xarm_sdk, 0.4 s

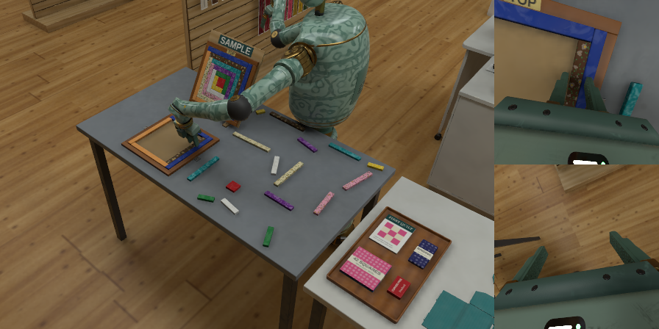R 492 -516 154, 33 -19 -93, -43 -90 3, 110. L 427 462 36, -7 -25 -97, -97 26 1, 29. Base. Camera -450 1771 1313, 32 -67 -67, -90 -43 0
right.set_servo_cartesian([492.1, -515.9, 154.2, 178.0, -22.1, -24.5])
right.set_gripper_position(850)
left.set_servo_cartesian([426.9, 461.8, 36.1, 179.7, -15.0, -104.9])
left.set_gripper_position(227)
base.move(0.0, 0.0, 0.0)

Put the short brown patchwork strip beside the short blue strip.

right.set_servo_cartesian([492.0, -515.9, 154.3, 178.0, -22.1, -24.5])
left.set_servo_cartesian([394.7, 453.5, 97.2, 180.2, -10.0, -115.2])
base.move(0.0, 0.2, 0.0)
